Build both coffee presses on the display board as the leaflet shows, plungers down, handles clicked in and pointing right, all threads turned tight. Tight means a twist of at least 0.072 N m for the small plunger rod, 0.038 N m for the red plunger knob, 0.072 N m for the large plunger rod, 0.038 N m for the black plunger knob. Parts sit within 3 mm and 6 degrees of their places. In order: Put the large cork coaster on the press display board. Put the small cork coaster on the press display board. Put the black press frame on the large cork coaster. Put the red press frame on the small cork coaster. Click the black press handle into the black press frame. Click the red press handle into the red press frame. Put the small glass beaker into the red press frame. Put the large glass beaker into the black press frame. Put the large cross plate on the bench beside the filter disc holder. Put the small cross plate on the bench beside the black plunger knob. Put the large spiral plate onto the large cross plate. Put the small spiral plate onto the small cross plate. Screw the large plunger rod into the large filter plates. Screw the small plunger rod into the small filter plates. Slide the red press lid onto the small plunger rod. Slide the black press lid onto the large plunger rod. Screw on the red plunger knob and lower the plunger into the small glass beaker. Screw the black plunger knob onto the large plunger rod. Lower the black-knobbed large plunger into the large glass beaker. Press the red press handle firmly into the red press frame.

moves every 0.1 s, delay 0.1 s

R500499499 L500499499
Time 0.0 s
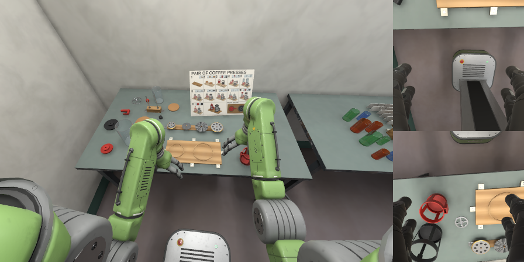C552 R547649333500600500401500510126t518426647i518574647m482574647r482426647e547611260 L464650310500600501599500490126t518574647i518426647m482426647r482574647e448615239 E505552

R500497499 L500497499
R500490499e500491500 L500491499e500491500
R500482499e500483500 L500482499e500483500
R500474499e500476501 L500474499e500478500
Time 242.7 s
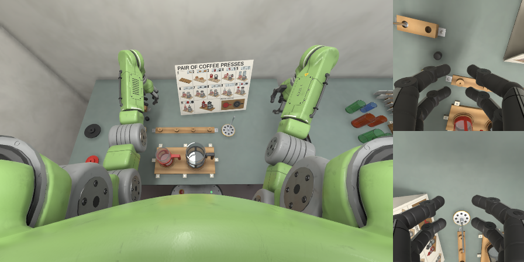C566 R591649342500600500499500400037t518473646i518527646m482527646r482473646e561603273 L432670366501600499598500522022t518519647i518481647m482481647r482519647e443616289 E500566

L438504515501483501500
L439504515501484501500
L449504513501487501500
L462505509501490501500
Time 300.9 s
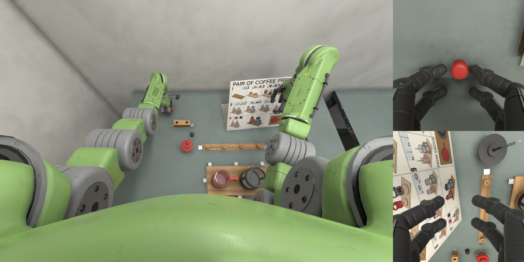C566 R591649342500600500499500400037t518474646i518527646m482527646r482473646e560603273 L452709376500600500500500400027t518521647i518478647m482478647r482522647e449617305 E500566

Lt500499500i500501500m500505500r500494500
Lm500505500r500495500
Lt500488495i500516494m500511495r500489495
Lt500472487i500536482m500530483r500469482
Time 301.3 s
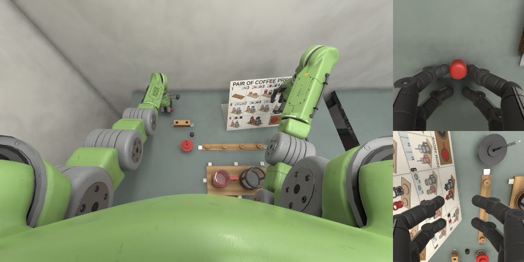C566 R591649342500600500499500400037t518474646i518527646m482527646r482473646e560603273 L452709376500600500500500400022t518518647i518480647m482487647r482512647e449617305 E500566

Lt500462476i500550465m500542467r500458466
Lt500461474i500552461m500539468r500461467
Lt500464477i500551463m500536472r500464471
Lt500465478i500551465m500535473r500465472
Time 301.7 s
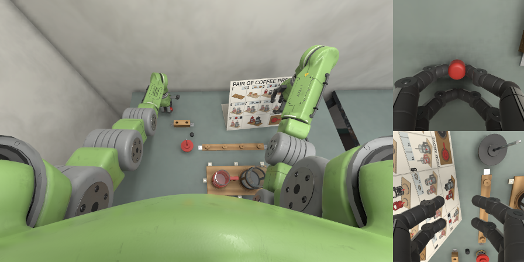C566 R591649342500600500499500400037t518474646i518527646m482527646r482473646e560603273 L452709376500600500500500400017t518514646i518481647m482495642r482504642e449617304 E500566

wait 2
R484506498500506500500 L500493499
R467514497500512500500 L498485498
R452521496500517500500 L490477493
R444524495500520500500 L480471484
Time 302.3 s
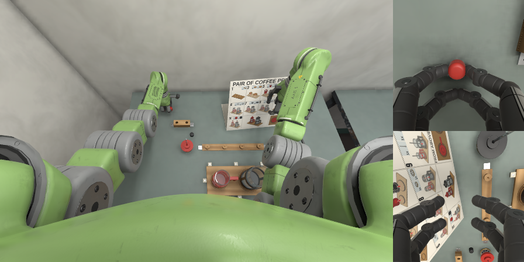C566 R585652341500600500491500400037t518474646i518527646m482527646r482473646e557606271 L452706376500600500500500400017t518514646i518481647m482495642r482504642e449618303 E500566

R439527494500522500500 L470464478
R439527495500522500500 L464458474
R439527496500522501500 L461455473
R439527496500522501500 L461455473
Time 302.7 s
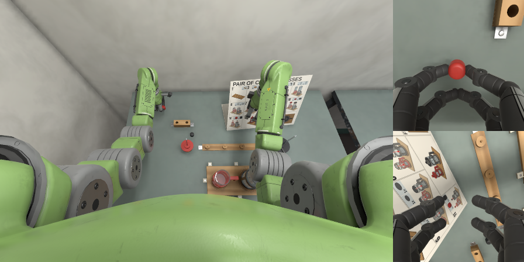C566 R562662340501600500463500407037t518474646i518527646m482527646r482473646e550616265 L441693369500600501500501400017t518514646i518481647m482495642r482504642e445627291 E500566

R440527496500523501500 L462455473499500501500t500466479i500550465m500535474r500465473
R441527496500523501500 L462455473
R441527496500522501500 L462455473
R440527496501522501500 L461455473
